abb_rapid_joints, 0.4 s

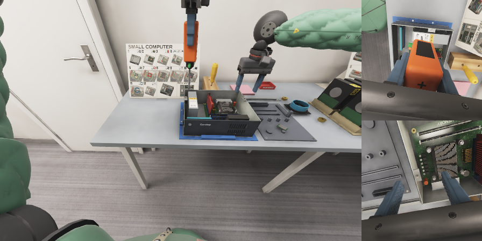R joints 120 49 -105 116 -70 89 -123, 661 -198 148, 0 0 -100, -12 99 0, 66. L joints 128 35 -93 109 125 -96 -14, 600 47 331, 1 -1 -100, 100 -1 1, 42. Torso joints 448. Base. Camera 144 11 395, 74 11 -67, 15 -99 0
T_ROB_R: MoveAbsJ [119.9,49.4,-105.0,116.4,-69.7,89.0,-122.5], vmax, fine, tool0;
T_ROB_R: g_MoveTo 66.1;
T_ROB_L: MoveAbsJ [127.9,34.8,-93.1,109.5,124.9,-96.4,-14.4], vmax, fine, tool0;
T_ROB_L: g_MoveTo 41.8;
Set_torso [448.4];
Set_base [0.0,0.0,0.0];

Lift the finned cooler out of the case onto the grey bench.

T_ROB_R: MoveAbsJ [115.4,43.8,-106.8,117.6,-73.6,82.8,-116.7], vmax, fine, tool0;
T_ROB_L: MoveAbsJ [135.0,40.2,-99.9,110.8,128.4,-95.9,16.7], vmax, fine, tool0;
T_ROB_L: g_MoveTo 31.5;
